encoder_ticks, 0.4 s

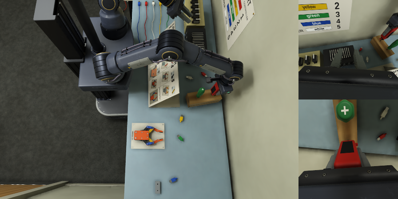R joints -9 57 -30 58 5 65 -18, 626 -271 964, 1 0 -100, -15 99 0, 42. L joints 3 13 34 128 76 -27 93, 472 62 1125, 76 -25 -60, -31 -95 0, 28. Torso joints 577. Base. Camera 257 -612 1917, 0 30 -96, 100 -3 -1
1945,2696,1710,2712,2110,2786,1839,42,2082,2200,2432,3500,2914,1744,3110,28,577,0,0,2048

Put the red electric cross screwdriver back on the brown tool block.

1945,2696,1710,2711,2110,2787,1839,70,2082,2200,2432,3500,2913,1744,3111,28,577,0,0,2048
